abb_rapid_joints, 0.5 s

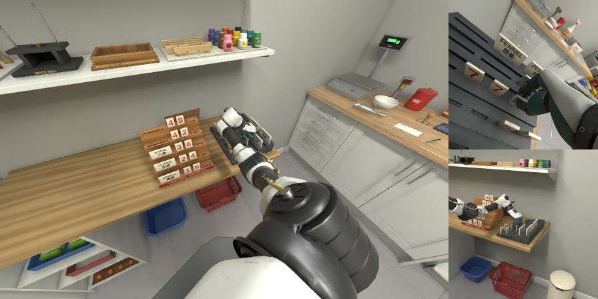R joints 35 32 51 -14 -90 90, 436 -635 86, -2 -5 -100, -34 -94 5, 4, tips 15 36 125, 24 54 126, 6 55 126, -10 40 66, -21 39 60. Torso joints 441. Base. Head -45 46. Camera 49 -62 686, 49 -49 -72, -70 -71 0
MoveAbsJ [35.1,32.4,50.7,-14.1,-90.2,89.8], vmax, fine, tool0;
g_MoveTo 3.6;
Set_thumb [15.0,35.9,125.0];
Set_index [24.0,54.3,126.2];
Set_middle [6.4,54.7,125.9];
Set_ring [-9.7,40.1,65.9];
Set_little [-21.4,39.2,59.5];
Set_torso [441.4];
Set_base [0.0,0.0,0.0];
Set_head [-44.8,45.7];

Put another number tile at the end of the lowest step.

MoveAbsJ [34.4,33.7,56.1,-12.7,-93.8,87.1], vmax, fine, tool0;
g_MoveTo 0.0;
Set_thumb [16.0,49.5,120.1];
Set_index [22.1,47.2,123.6];
Set_middle [5.5,50.4,123.0];
Set_ring [-9.7,40.1,60.8];
Set_little [-20.4,39.7,55.8];
Set_head [-44.6,45.7];
